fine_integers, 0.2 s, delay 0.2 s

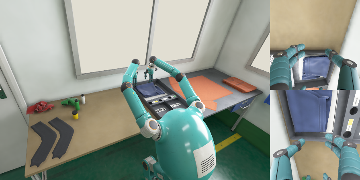R 645 -121 1009, 16 0 -99, -99 0 -16, 55, tips 0 -36 145, 12 36 147, -12 35 147. L 646 65 1005, 17 0 -99, 99 1 17, 55, tips 0 37 145, 12 -35 147, -12 -35 146. Base. Camera -380 686 1727, 70 -45 -55, -50 -86 8
64500,-12092,100914,-21378,21309,-1718,5472,0,-3647,14531,1152,3553,14669,-1151,3517,14681,64638,6471,100526,21236,21363,1802,5477,0,3654,14544,1152,-3534,14654,-1151,-3532,14649,0,0,0

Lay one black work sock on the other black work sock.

64501,-12081,100914,-21381,21311,-1724,5511,0,-3657,14536,1151,3518,14680,-1151,3551,14685,64639,6478,100521,21234,21361,1796,5528,0,3699,14547,1151,-3524,14660,-1152,-3567,14652,490,6814,163
